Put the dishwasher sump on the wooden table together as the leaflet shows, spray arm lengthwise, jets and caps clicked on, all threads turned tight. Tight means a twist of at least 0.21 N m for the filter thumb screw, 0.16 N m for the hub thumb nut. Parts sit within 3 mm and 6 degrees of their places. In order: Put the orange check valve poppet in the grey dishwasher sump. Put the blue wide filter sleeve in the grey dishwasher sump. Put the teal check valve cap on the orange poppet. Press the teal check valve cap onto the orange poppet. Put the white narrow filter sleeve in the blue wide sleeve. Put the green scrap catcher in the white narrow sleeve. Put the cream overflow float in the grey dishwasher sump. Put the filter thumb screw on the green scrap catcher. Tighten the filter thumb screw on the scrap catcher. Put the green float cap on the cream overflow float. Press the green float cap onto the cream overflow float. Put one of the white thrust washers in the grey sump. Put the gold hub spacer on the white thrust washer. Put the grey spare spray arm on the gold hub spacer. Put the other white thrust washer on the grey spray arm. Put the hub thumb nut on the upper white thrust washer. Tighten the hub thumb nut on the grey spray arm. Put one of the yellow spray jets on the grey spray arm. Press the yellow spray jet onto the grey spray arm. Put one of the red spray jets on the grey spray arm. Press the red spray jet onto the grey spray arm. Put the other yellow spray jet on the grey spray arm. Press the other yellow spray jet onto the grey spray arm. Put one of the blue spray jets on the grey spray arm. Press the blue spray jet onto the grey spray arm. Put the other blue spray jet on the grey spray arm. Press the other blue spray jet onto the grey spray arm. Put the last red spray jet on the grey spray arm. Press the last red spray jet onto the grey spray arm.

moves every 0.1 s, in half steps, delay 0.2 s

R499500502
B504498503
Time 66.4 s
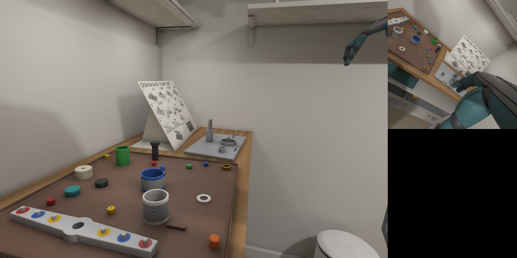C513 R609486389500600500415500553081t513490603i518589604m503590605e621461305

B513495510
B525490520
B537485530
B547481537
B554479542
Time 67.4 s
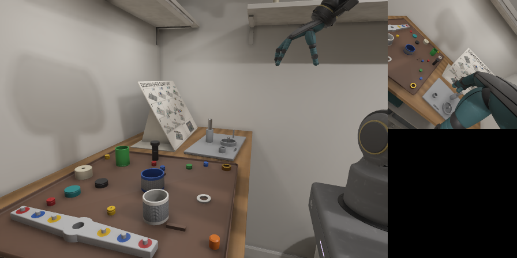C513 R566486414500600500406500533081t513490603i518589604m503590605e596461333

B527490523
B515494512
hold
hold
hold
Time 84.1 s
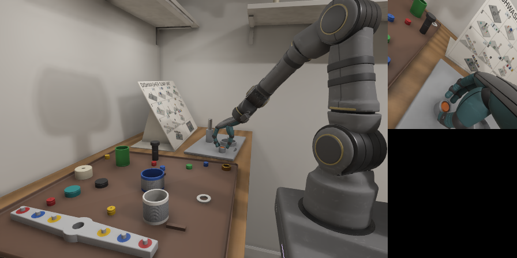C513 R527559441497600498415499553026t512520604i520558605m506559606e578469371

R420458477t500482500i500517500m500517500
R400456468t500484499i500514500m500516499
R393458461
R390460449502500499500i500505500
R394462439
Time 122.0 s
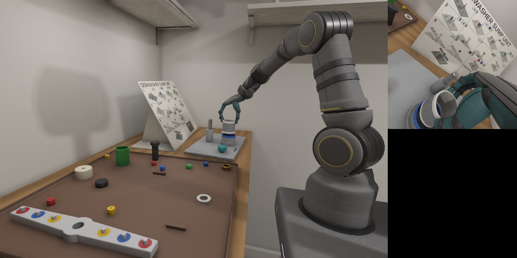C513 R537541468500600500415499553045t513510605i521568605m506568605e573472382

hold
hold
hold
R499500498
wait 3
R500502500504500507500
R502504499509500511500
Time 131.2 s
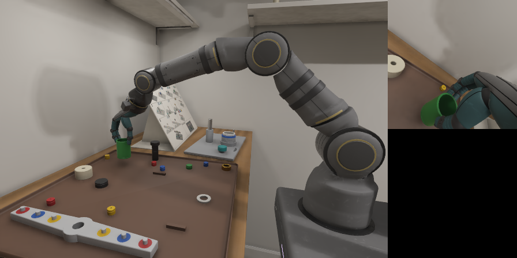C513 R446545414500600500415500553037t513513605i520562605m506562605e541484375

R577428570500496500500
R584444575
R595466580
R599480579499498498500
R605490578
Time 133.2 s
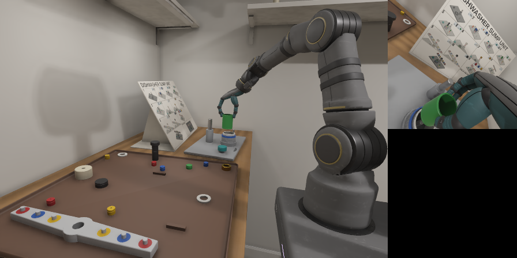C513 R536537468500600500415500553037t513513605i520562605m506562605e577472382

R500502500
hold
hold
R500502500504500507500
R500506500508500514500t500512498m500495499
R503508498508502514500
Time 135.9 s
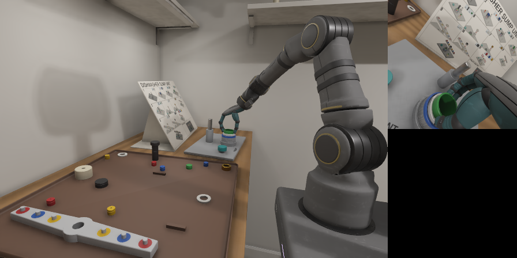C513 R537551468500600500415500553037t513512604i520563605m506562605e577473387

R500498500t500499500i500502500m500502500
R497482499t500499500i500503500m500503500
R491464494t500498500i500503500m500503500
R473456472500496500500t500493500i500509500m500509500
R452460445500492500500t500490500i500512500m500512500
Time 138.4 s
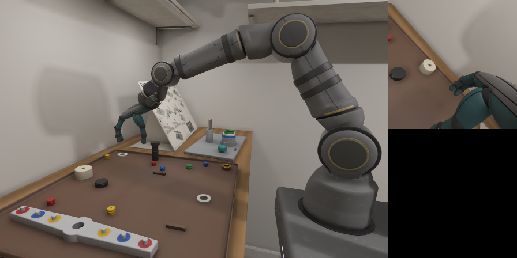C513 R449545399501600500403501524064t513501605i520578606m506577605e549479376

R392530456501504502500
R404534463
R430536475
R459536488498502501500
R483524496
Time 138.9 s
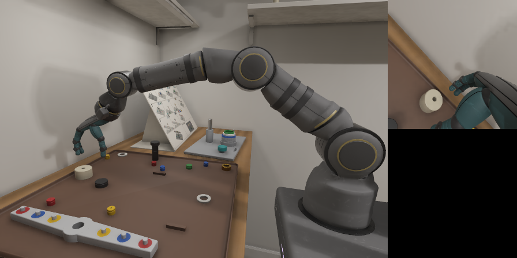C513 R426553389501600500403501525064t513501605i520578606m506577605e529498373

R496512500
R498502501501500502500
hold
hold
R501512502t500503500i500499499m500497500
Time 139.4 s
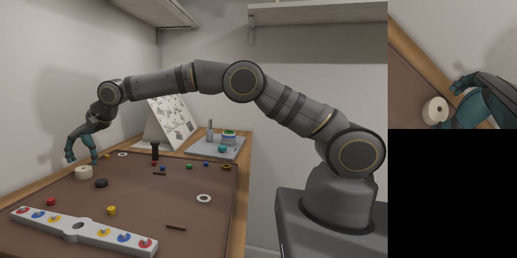C513 R424556389500600500403500526064t513501605i520578606m506577605e527501373

R503524501t500505500i500497499m500495500
R503532501i500496500m500495500
R500530500t500505500i500494500m500495500
R500524500t500505500i500494500m500495500
R500516500i500495500m500495500
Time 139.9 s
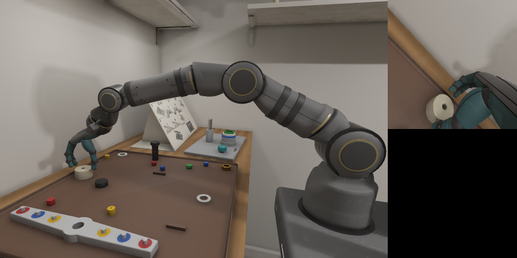C513 R424561389500600500403500526054t513506605i520573605m506572605e527502373

Rt499504500i500495500m500495500
Rt499504500i500495500m500495500
Rt500504500i500495500m500495500
Rt500504500i500495500m500495500
Rt500504500i500495500m500498500
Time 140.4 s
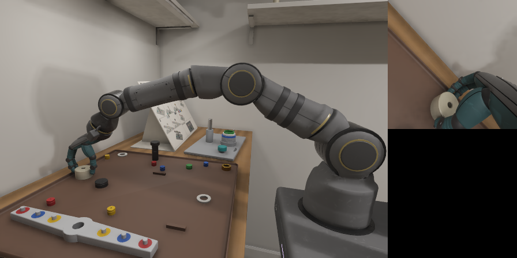C513 R424563388500600500403500526040t513512605i520565605m506564605e526502373

Rt500501500i499500500
Rt500505500i500499500m500498500
Rt501510499i500497500m500496499
Rt501512498i500495499m499495498
R501498502
R501492502t501512498i499493499m500493498
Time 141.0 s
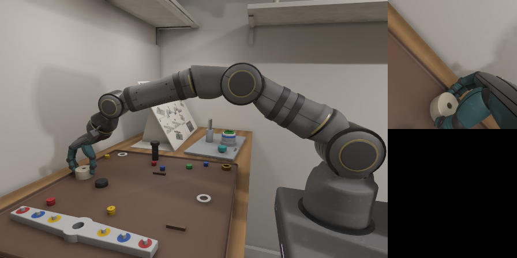C513 R424563388500600500403500526037t513513605i520563606m506563605e526502373

R501484502
R501474502m500493499
R506466501t500512498
R525460503
R554460507500498500500
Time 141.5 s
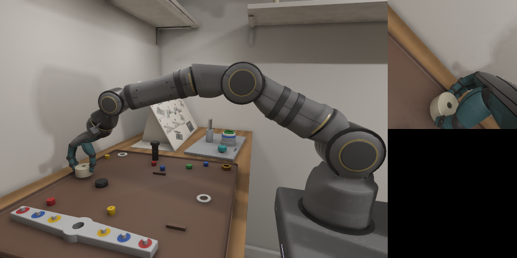C513 R424559389500600500403500526036t513514604i520562605m506562605e527501373

R587462511
R612468517500496500500
R624474521
R626478525499498498500
R627478529
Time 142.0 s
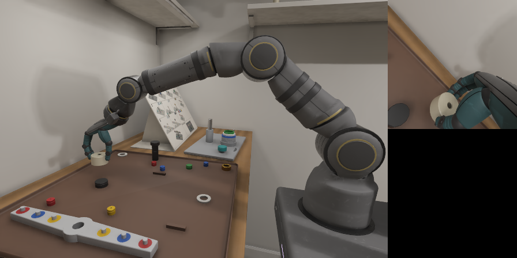C513 R440552391499600500403499524036t512513604i520562605m506562605e544482374

R626480535
R624480540499504498500
R621482547499506498500
R620482552501508497500
R616482557501510497500
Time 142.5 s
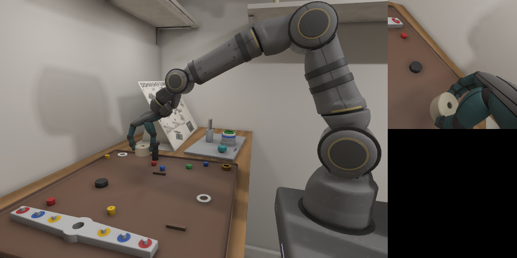C513 R469547399499600500403499525036t512513604i520562605m506562605e566470370

R613482564499514498500
R611484568499516498500
R606484575499518498500
R602486580499520498500
R599486587499522498500
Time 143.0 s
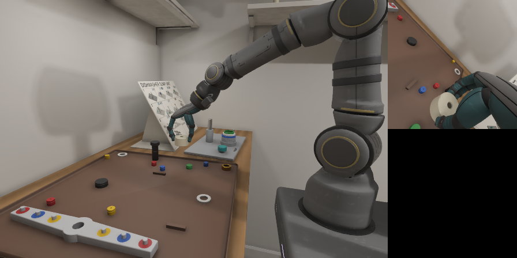C513 R496544413500600500406500535036t512513604i520562605m506562605e580467361

R595488591499524498500
R588488596502524499500
R583488599502524499500
R577490605502522499500
R574492607499520498500
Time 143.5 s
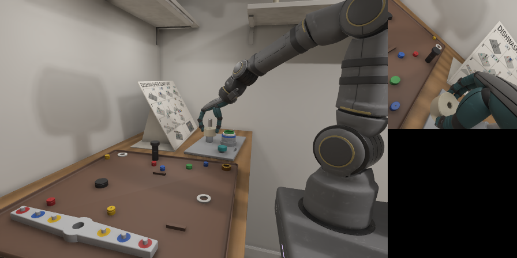C513 R518541433500600500414500551036t512513604i520562605m506562605e582467361

R567494611499518498500
R564496613500516500500
R559500617502514499500
R553504618502512499500
R549512620502510499500
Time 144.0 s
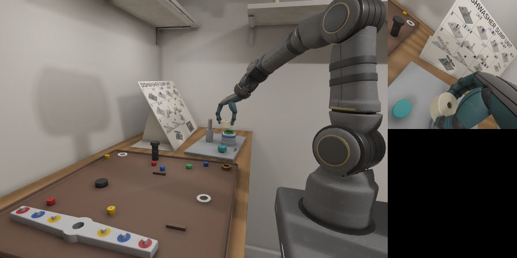C513 R534539458500600499422501563036t512513604i520562605m506562605e577469375

R544518619502508499500
R538526613502506499500
R530532601
R520538573501502502500
R510538543
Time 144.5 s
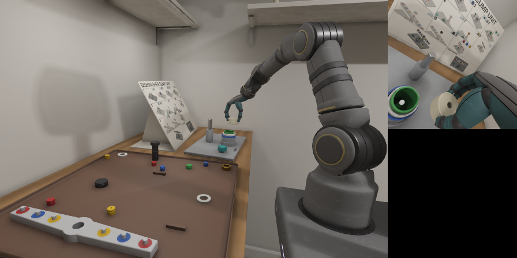C513 R544543486501600499427501568036t512513604i520562605m506562605e573479396

R502526518
R500512507
hold
hold
hold
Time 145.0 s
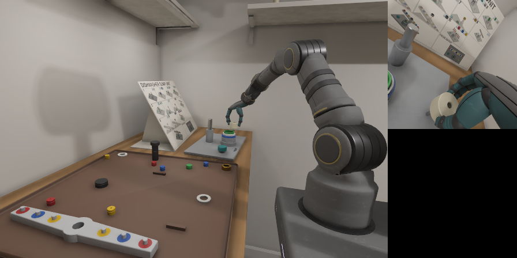C513 R546549494500600500427501568036t512513604i520562605m506562605e573484402

hold
hold
R497498499
R496498498
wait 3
R500504500502500499500
R502508499
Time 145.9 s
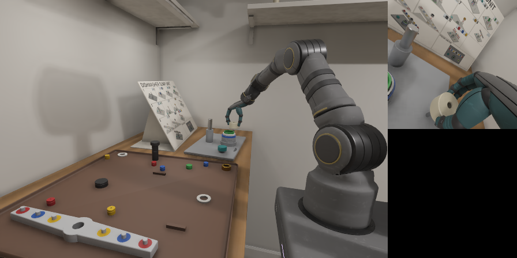C513 R546549493500600500427500568036t512513604i520562605m506562605e573483402

R501508497503500501500
R499508498
R498510501
R498512501
R500522500
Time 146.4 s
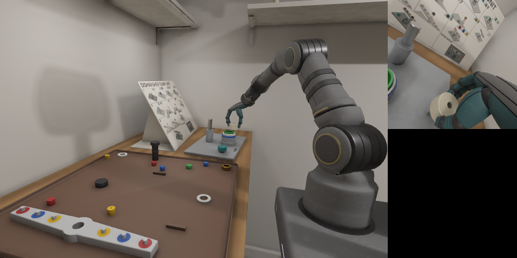C513 R546551493500600501427499568036t512513604i520562605m506562605e573483402

R499530498
R499536498
R499534498
R500528500
R500522500
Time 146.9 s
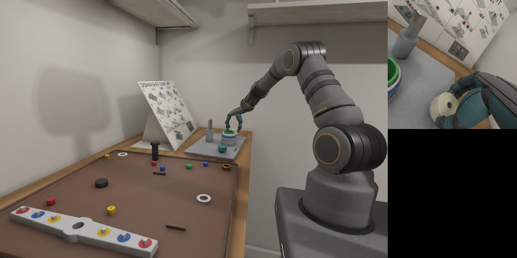C513 R546557493500600501427499568036t512513604i520562605m506562605e573484403

R498516501
R498510501
hold
hold
R499502498t501509499i500496499m500495499
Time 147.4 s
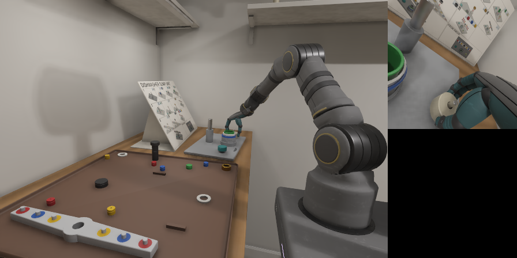C513 R546561493500600501427499568036t512513604i520562605m506562605e573485404

Rt500503500i500498500m500498500
R499500498t500499500i500501500m500501500
R497494499t500499500i500501500m500501500
R497478499t500498500i500502500m500502500
R498460497t500498500i500502500m500502500
R494440475t500495500i500506500m500507500
R487432449i500507500m500507500
R474430422t500497500
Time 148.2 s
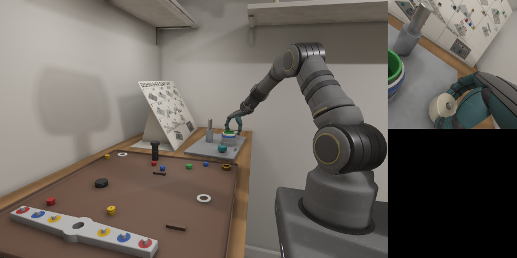C513 R546556493500600501427499568042t512510605i520565605m506565606e573483402

R465438402
R455452391497496499500
R449464385497494499500
R441476386497492499500
R431484390498490501500
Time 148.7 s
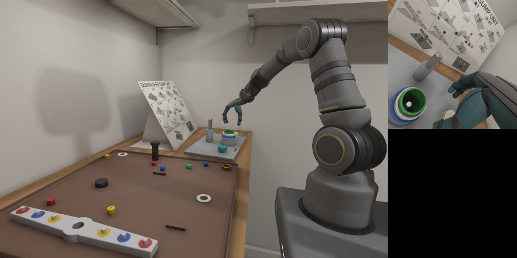C513 R539542473500600501426499568052t512507605i520571605m506571606e575471381

R423490395500488500500
R417492401499486498500
R408494409497484499500
R402496415497482499500
R394498425498482501500
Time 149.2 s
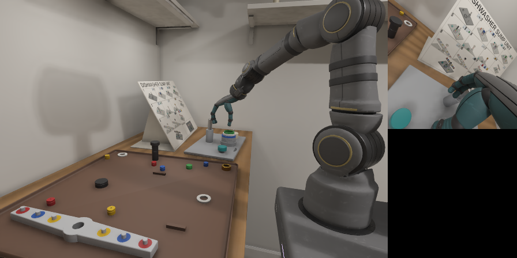C513 R523539448500600501421499561052t512507605i520571605m506571606e579468367

R389500432498482501500
R384500443498484501500
R381502449500486500500
R377504459500490500500
R374506465500492500500
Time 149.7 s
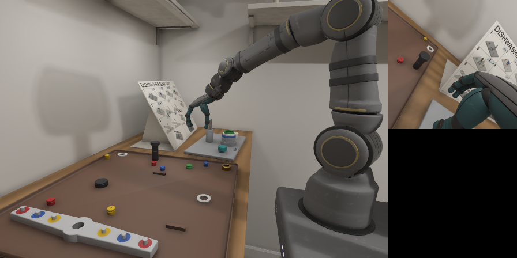C513 R498539432500600500413500550052t512507605i520571605m506571606e574469369

R380510474498494501500
R391516481
R423526489499498503500
R452532495501498502500
R480524498
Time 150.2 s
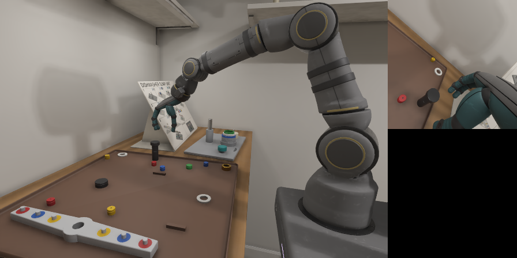C513 R471541424501600500411501545052t512507605i520571605m506571606e559474376

hold
hold
hold
hold
hold
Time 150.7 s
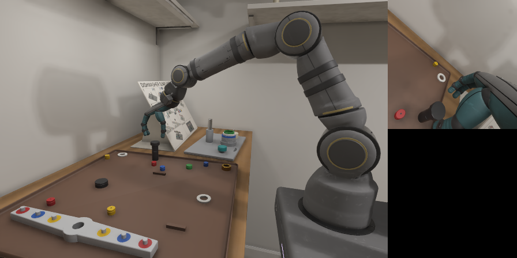C513 R467545424500600500410500544052t512507605i520571605m506571606e557475377

hold
R501500502
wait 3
R501512502t500505500i500496500m500495500
R501524502
R501532502t500505500i500495500m500494500
R503532501t500505500i500495500m500494500
R501524502i500495500m500494500
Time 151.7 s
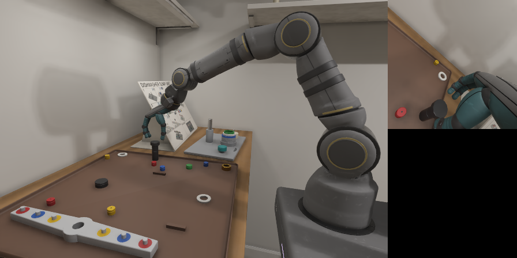C513 R468549424500600500410500544043t512511605i520567605m506566606e556476378

R500516500t500504500i500495500m500494500
R500508500t500504500i500494500m500494500
R500504500t500504500i500494500m500494500
Rt500505500i500494500m500494500
Rt500500499i500494500m500499500
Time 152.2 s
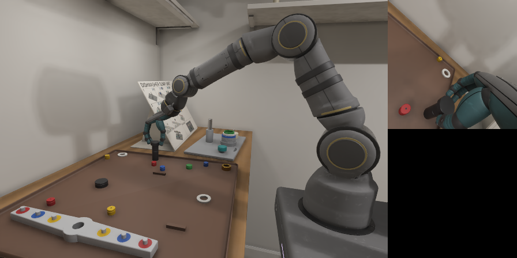C513 R468552424500600500410500544029t512517605i520559606m506557606e555476379

Rt500503499i500498499m500497498
Rt501510499i499497499m499495498
Rt501515497i499496498m499494497
Rt501512498i499496499m500495499
Rt501510498
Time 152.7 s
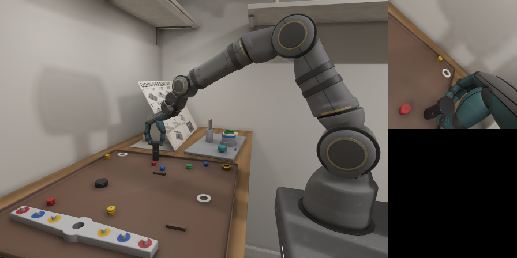C513 R468552424500600500410500544026t513518605i520557605m505555605e555476379

Rm500495498
R500494500t500510498i499495499m500494498
R500486500
R500474500t500511498
R504466502500498500500i500494499
